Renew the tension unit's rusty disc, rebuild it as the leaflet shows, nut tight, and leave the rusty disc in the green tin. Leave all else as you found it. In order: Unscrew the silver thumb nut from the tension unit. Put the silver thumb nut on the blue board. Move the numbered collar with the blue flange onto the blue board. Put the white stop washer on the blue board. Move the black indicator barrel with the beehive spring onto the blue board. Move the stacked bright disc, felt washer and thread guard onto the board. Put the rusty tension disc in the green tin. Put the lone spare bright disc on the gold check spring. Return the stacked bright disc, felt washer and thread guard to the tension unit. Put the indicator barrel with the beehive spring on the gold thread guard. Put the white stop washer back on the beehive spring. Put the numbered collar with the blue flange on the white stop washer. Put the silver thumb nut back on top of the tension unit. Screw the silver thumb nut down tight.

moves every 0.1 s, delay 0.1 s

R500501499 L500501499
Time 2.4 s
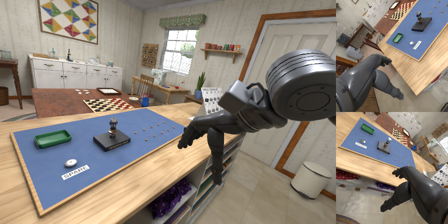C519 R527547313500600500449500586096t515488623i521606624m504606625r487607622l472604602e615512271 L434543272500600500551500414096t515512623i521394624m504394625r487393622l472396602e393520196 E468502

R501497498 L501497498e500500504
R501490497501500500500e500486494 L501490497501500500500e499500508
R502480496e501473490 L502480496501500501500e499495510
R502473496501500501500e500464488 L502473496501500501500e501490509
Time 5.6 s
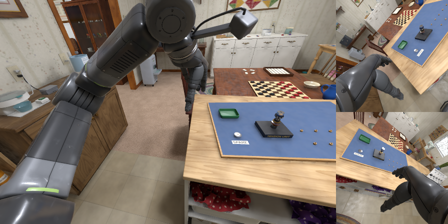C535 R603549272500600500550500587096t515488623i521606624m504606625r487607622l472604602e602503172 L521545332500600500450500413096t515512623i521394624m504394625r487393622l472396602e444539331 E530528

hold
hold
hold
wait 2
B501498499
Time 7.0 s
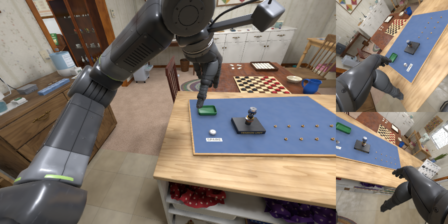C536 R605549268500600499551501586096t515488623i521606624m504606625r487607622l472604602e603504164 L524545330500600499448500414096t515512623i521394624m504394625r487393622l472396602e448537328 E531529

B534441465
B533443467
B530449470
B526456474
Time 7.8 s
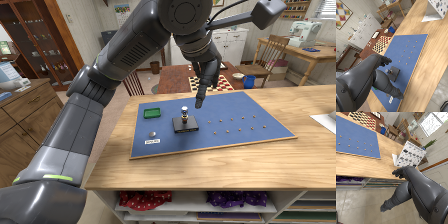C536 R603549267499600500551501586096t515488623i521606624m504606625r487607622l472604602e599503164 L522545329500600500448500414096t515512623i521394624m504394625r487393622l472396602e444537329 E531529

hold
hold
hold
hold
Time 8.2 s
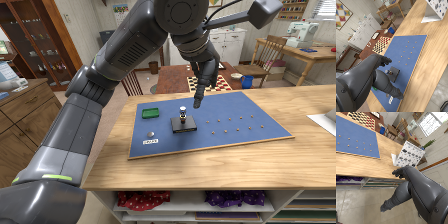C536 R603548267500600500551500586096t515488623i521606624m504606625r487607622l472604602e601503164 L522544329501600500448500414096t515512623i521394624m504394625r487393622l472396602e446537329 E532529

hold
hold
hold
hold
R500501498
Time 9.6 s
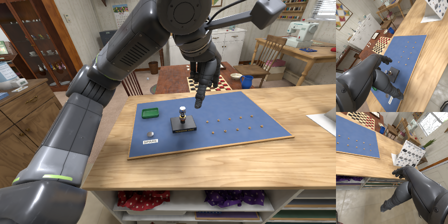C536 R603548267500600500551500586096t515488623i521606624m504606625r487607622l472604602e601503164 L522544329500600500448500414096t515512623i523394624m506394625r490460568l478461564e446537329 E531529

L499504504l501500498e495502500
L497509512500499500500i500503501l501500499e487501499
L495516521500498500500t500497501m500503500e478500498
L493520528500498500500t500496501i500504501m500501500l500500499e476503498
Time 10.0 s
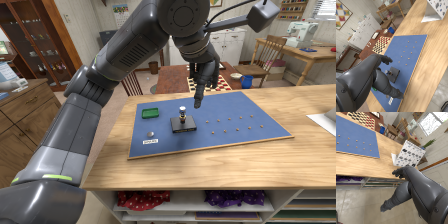C536 R603549267500600500551500586096t515488623i521606624m504606625r487607622l472604602e601503164 L522547333500600500449500414096t515511623i524397625m506395625r490460567l479461561e441537329 E531529

L492523533500498500500t500496501
L492522534501497500500t500491502i500503501m500502501r500499499l500500499
L491524534501497500500t500496500i500502500m500504500
L492524534501497500500t500497500i500504500m500505500
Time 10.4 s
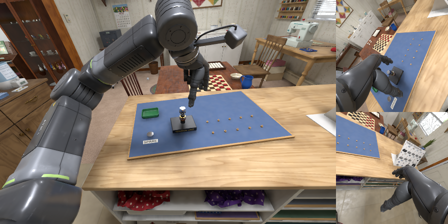C536 R603548267500600500551500586096t515488623i521606624m504606625r487607622l472604602e601503164 L519555346500600500452500412090t515504625i524400626m506397626r490460566l478461560e434541328 E531529

L492523534t500499499
L492523533500498500500t500498500i500503500m500505500
L492523533500497499500t500496500i500503500m500505500
L492523533t500496500i500503500m500505500
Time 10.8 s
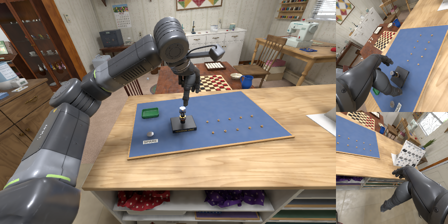C536 R603548267500600500551500586096t515488623i521606624m504606625r487607622l472604602e601503164 L515564360500600500455499411082t515501624i524405626m506403625r490459566l478461559e431547328 E531529

L492524534501497500500t500496500i500503500m500505500
L492524534501497500500t500496500i500503500m501505500
L493523530t500496500i500503500m501505500e501508501
L494523524501498500500t500496500i500503500m500505500
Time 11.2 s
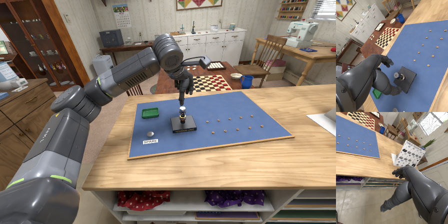C536 R603548267500600500551500586096t515488623i521606624m504606625r487607622l472604602e601503164 L512573373500600500458500409072t515496625i524409626m506409625r490459566l478461559e429551328 E531529

L496521515t500496500i500503500m500505500
L498520506i500503500m500503500
L500514500500500500500i500503500
L500507498t500496500i500501500m500503500
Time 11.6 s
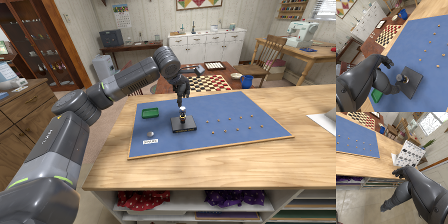C536 R603548267500600500551500586096t515488623i521606624m504606625r487607622l472604602e601503164 L511581379500600500459500409063t515492625i524413626m506414625r490459566l478461559e428554328 E531529

Lt500491500i500503500m500505499r500500497l501499498
Lt500501500i500501500m500499500r500501500l501500500
Lr500500501l500500501
Lr500500502
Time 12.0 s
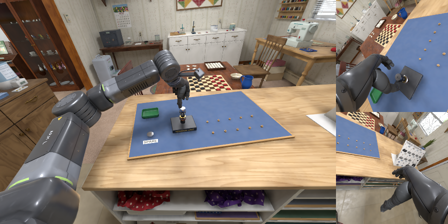C536 R603548267500600500551500586096t515488623i521606624m504606625r487607622l472604602e601504164 L511582379500600500459500409057t515488625i524415626m506416625r490460565l479461559e428554328 E531529

Lm500499500
L501500496
hold
hold
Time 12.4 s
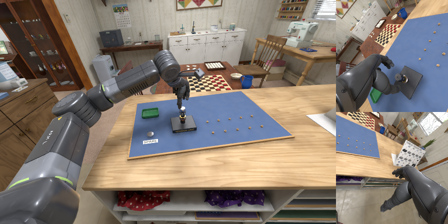C536 R603548267500600500551500586096t515488623i521606624m504606625r487607622l472604602e601503164 L511582379500600500459500409062t515492625i524415626m507414625r490460566l478461560e428554328 E531529

hold
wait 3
L500501498500512500500t500495500i500504500m500506500
L500502498500525500500t500489500i500510500m500511500
L500503498500538500500t500489500i500511500m500511500
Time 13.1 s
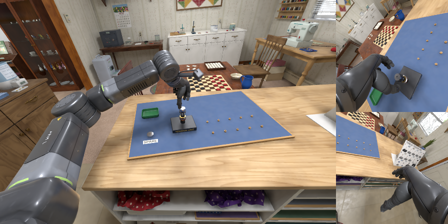C536 R603548267500600500551500586096t515488623i521606624m504606625r487607622l472604602e601503164 L511583379500600500446500416053t515487625i524419626m507420626r490460566l478461560e426555328 E531529

L500503498500546500500t500495499i500501499m500502499
L500503498500551499500t501483497i499507499m500508498r500500498l501500498
L500502498500553499500t500498500i500502500m500502500r500501500l501500500
L500502498500552499500t500493499i500507499m500505499r500500499l500500499
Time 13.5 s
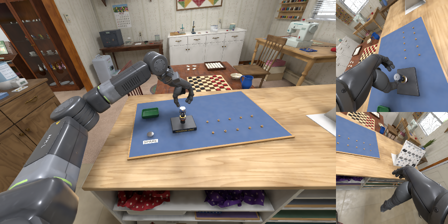C536 R603548267500600500551500586096t515488623i521606624m504606625r487607622l472604602e601503164 L511584379500600500406500465030t516473623i523427625m507429624r490460565l479461559e427559328 E531529

L501503498501552500500t499506501i501500500m500498501r500500501l500500501e542499510
L501503497501545500500
L500502497501536500500
L500501497500521500500
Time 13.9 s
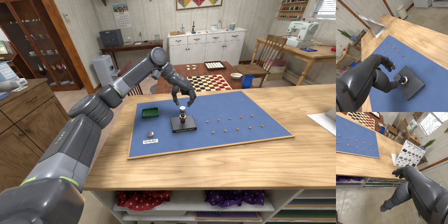C536 R603548267500600500551500586096t515488623i521606624m504606625r487607622l472604602e601503164 L511584379500600500403500525036t515478624i524428625m507427625r490460566l479461560e439558331 E531529

L500501497500509500500i500499500
L500500497
hold
hold
hold
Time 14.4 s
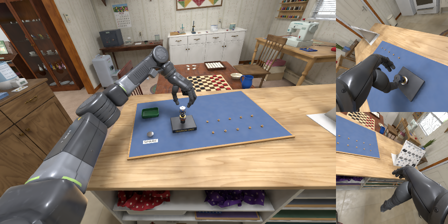C536 R603548267500600500551500586096t515488623i521606624m504606625r487607622l472604602e601503164 L511584379500600500405500532037t515479624i524427625m507427625r490460566l479461560e442558331 E531529

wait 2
L498507499
L497513500t500498500i500502500m500502500
L497517500t501497500i500501500
L499516499t501490499i499504500m500505499r500500497l500500498
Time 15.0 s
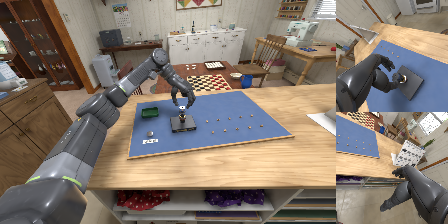C536 R603548267500600500551500586096t515488623i521606624m504606625r487607622l472604602e601503164 L510588379500600500405500532034t515478624i524428625m507428625r490460566l479461560e441559331 E531529

L500511498t500497500i500504500m500504500r500499500l501500500
Lt500497500i500509500m500504500r500500501
Lt500498500i500504500m500504500l500500501
Lt500497500i500505500m500505500
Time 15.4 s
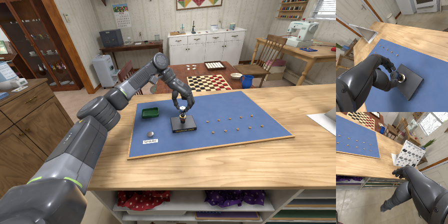C536 R603548267500600500551500586096t515488623i521606624m504606625r487607622l472604602e601503164 L510591380500600500405500532023t515472624i524435625m507433625r490460566l479461560e441561331 E531529

Li500503500m500504500
Lt500501500i500501500m499500500
Lt500493498i499503499m500503498r500500498l501500499
L499501497500497500500t501484495i499507498m500507497r500500497l501500497
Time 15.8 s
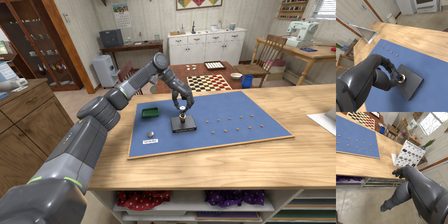C536 R603548267500600500551500586096t515488623i521606624m504606625r487607622l472604602e601503164 L510591380500600500405500532020t515471624i524436625m506435625r490460566l479461559e441561331 E531529

L500501498500485500500t502479493i498510496m500510496r500500497
L500500498500471500500t502481494r500500497l501500497e479502496
L500500498501457500500t502481494i498510497m499510497r500500497l501500497
L500500498501450500500r500500497
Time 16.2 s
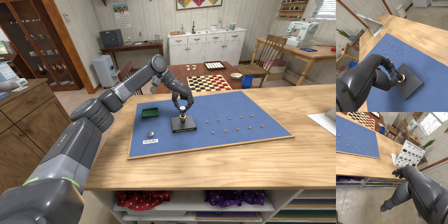C536 R603548267500600500551500586096t515488623i521606624m504606625r487607622l472604602e601503164 L510591380500600500400500500017t515469623i523437625m506436624r490460562l479461556e431562329 E531529

L500500498500447500500r500500497l500500498
L500500498500448499500r500499497l500500498
R501501498 L501501498500447500500
L501501498500445500500m500509496r500499498l500499498e512500504
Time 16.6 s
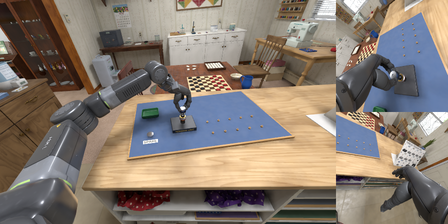C536 R603548267500600500551500586096t515488623i521606624m504606625r487607622l472604602e601503164 L510591380500600500424500435016t515469623i523437625m506437625r490460558l479461553e423560327 E531529

L501501498500442500500
L501501498500439500500
L501500498500438500500r499499499l500499499e546493511
L501500498500438500500
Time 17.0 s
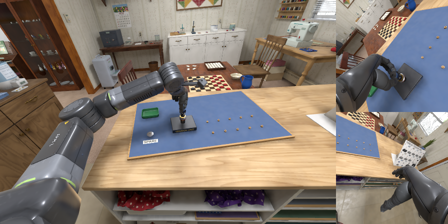C536 R603548267500600500551500586096t515488623i521606624m504606625r487607622l472604602e601503164 L510591379500600500493500400016t515469624i523437625m506437625r490459557l479460552e434559330 E531529

L500500498500442501500e556493507
L500500498500450501500r500498499l500499500e552492504
L500500498500468501500t501489497i499506498m500505498r500499499e534488501
L500500498500498500500t500498500i500501500m500501500r500501500l500501500
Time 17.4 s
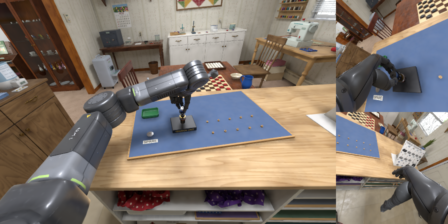C536 R603548267500600500551500586096t515488623i521606624m504606625r487607622l472604602e601503164 L510591379500600500555500417017t515469624i523437625m505437625r490457556l478458551e449556331 E531529

L499500498500526500500t500501500i500499500m500499500l500501500
L499501498500547500500t500501500i500498500m500499500e461501497
L500501498500557500500t500501500i500498500m500498500
L500500498500561500500t500502500i500498500m500497500
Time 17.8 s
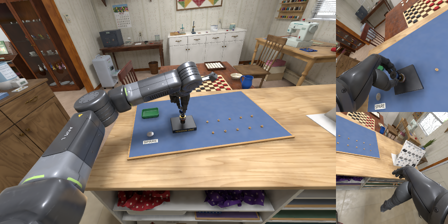C536 R603548267500600500551500586096t515488623i521606624m504606625r487607622l472604602e601503164 L510592380500600500508500400022t516472624i524435625m505435625r490459556l478459551e436555330 E531529

L500500498500561500500t499503500i500497500m500497500
L500500498500558499500
L500499498500555499500i500498500r500500501l501500501e484506495
L499499499500554499500t500501500i500498500m500498500r500502503l501500503
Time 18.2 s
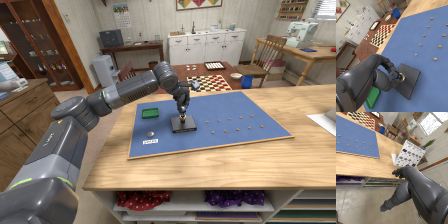C536 R603548267500600500551500586096t515488623i521606624m504606625r487607622l472604602e601504164 L510592379499600499436499423027t515474624i524432625m505432625r490459557l478459551e424558327 E531529

L500499499500553499500t500499500i500501500m501500500r500501506l501501507
L500500499500553498500t500498500i500502500m501502500r500500508l501501507
L501500499500553499500t501494499i500503499
L500499499500551499500t500497500i500503500m500503500
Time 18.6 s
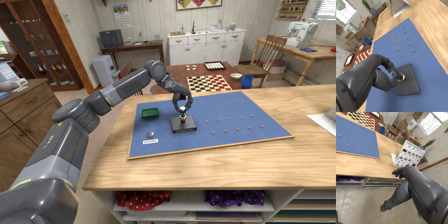C536 R603548267500600500551500586096t515488623i521606624m504606625r487607622l472604602e601504164 L510591380499600500401499484024t515472624i524433625m506433625r490460565l479461559e428561328 E531529

L501500497500545499500t500497500i500502500m500501500
L501500497500531499500t501490497i499505499m500505498r500500498l500500498
L500500497501502500500t502481494i499509497m500508497r500500497e510497502
L500500498501475501500t502480493i499509497m499508496l501500497e484498497
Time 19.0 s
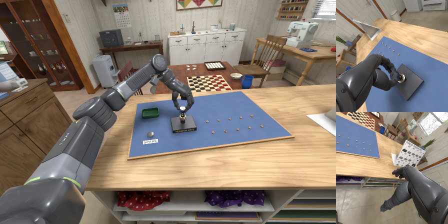C536 R603548267500600500551500586096t515488623i521606624m504606625r487607622l472604602e601504164 L510591380500600499403500523018t516470624i523436625m506436624r490460564l479460558e437561330 E531529

L500500497501456501500t501480493i499509497m499508497r500500497
L500500498500450500500m500509497r500500497l501500498
L501500498500448499500l500500498
L501500498500448499500t502482494i498509498m500508497r500500497l500500498
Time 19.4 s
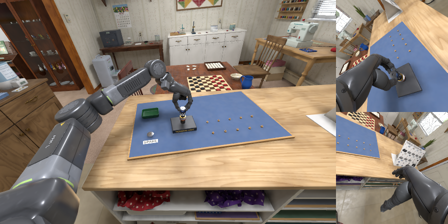C536 R603548267500600500551500586096t515488623i521606624m504606625r487607622l472604602e601504164 L510592380500600500407499462017t515468623i524437624m506436624r490460561l479460555e425560327 E531529

L501500498501447500500t502484495i498508498l500500498
L501500498500446500500t501485495m500507498r500499497l500499498
L501500498500444500500t501487496i499507498m500506498l500499498
L501500498500441500500t501488496i499506498m500505498
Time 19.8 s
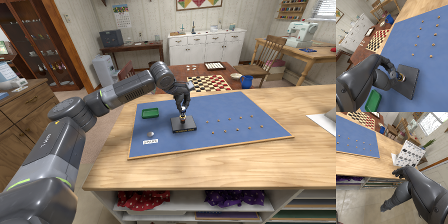C536 R603548267500600500551500586096t515488623i521606624m504606625r487607622l472604602e601504164 L510591380500600500455500410017t515469623i524436625m506436625r490459557l479460552e426557328 E531529

L501500499500439500500t501489497m500505498r500499499l500499499
L501500499500438501500t501490497l500499499e555494510
L500500499500442501500i499505499m500504499r500499499
L500500498500450501500t501489497r499499499
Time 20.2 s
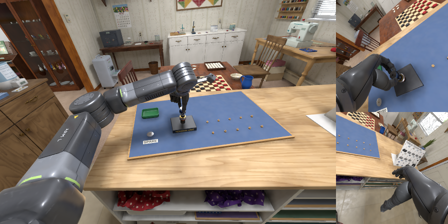C536 R603548267500600500551500586096t515488623i521606624m504606625r487607622l472604602e601503164 L511591380501600500534500406018t515470624i524437625m506436624r490458556l478458551e443555331 E531529

L500500498500471501500t501493498i500502499m500502499r500499500e532495501
L500500498500500501500t500499500i500500499m500501500r500500501
L499500498499528500500t500501500i500499500m500499500
L499500498499548500500t500502500i500498500m500499500r500501500e461502497
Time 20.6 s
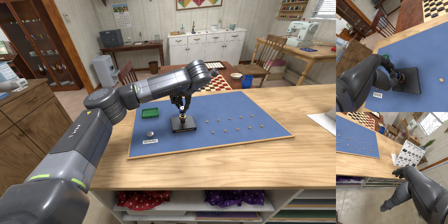C536 R603548267500600500551500586096t515488623i521606624m504606625r487607622l472604602e601503164 L510591380500600500542500409020t515471624i524436624m506436625r490458557l478458551e445554331 E531529

L499501498500557500500i500498500m500498499
L500500498500561500500t500502500i500497500m500497500
L499501498500561500500t500502500i500498500e463508491
L499500498500558499500t500503500r500500502l500501501
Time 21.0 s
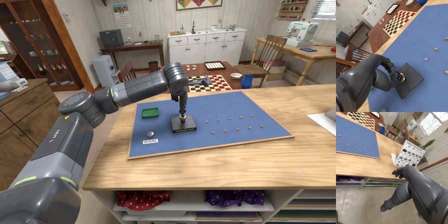C536 R603548267500600500551500586096t515488623i521606624m504606625r487607622l472604602e601503164 L510591379499600500466499406025t515473624i524433625m506433625r490459556l478458551e428556328 E531529

L499500498500555499500i500499500m500498500r500502503
L500500498500553499500i500498500r500501506l501502505
L501500499500552499500t500500501i500499501m500500501r500501508l501502508
L501500499500552499500t500496501i500503501m500504501
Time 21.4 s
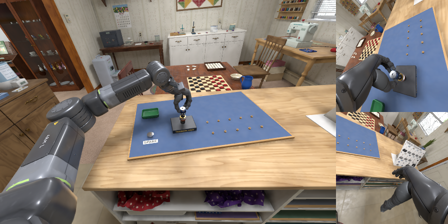C536 R603549267500600500551500586096t515488623i521606624m504606625r487607622l472604602e601504164 L510592380499600500412499452029t515475624i524431625m506431625r490460563l479461556e424559327 E531529

L500500498499553499500
L500500498500551499500t500498500i500502500m500502500
L501500498500545499500t501493498i499503499m500503499r500499499l500500499e548497510
L501500497500534500500t501488497i499506499m500506498r500500497l500500498
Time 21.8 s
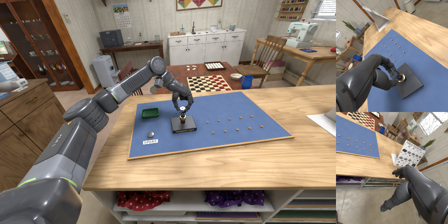C536 R603548267500600500551500586096t515488623i521606624m504606625r487607622l472604602e601504164 L510592380500600500401500517021t515471624i524435625m506435625r490460566l479461560e435560330 E531529

L500499497500518500500t501485495i499507498m500507497l501500497
L500499496501507500500t501485496i499507498r500500497
Lt500487496i499506498r500500497l501499497
Lt500489497i499505499m500504499r500500497
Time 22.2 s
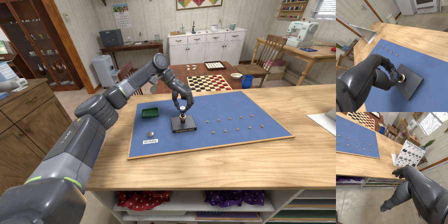C536 R603548267500600500551500586096t515488623i521606624m504606625r487607622l472604602e601504163 L510591379501600500406500533018t515469624i523436625m506437625r491460562l479461556e440559331 E531529

L500499497500498500500t501490497i500504499m500503499r500500497l500500498
L500499498500487500500t501491498r500500497l500500498
L500500498500473501500t501492498m500503499l500500498
L500500498500460501500t501493498i499503499m500502499r499499498l500499498
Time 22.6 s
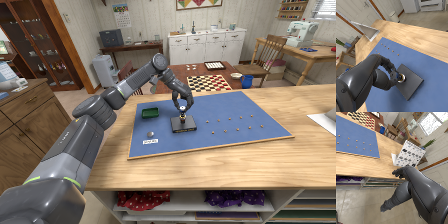C536 R603548267500600500551500586096t515488623i521606624m504606625r487607622l472604602e601504163 L510591379500600500402500517018t515470624i524436625m506437625r491460559l479460553e435560330 E531529

L500500497500451500500i499502499e470497493
L500500497501448499500t501494498r499498499l500499499
L500499497501448499500l500499500
L501500498500448500500t501491498i499505499m500505499
